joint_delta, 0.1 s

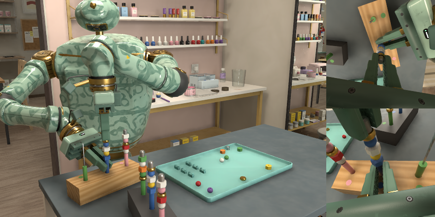R joints 80 11 -80 80 -128 36 -3, 611 142 68, 39 78 -50, 89 -45 1, 10. L joints 95 18 -59 68 133 -149 -146, 615 148 156, -1 0 -100, -95 -32 1, 11. Torso joints 227. Base. Camera 1378 374 410, -97 -9 -23, -9 100 -1

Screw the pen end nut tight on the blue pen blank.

R500501499502497501500497 L476487548502511433321515 B500500500
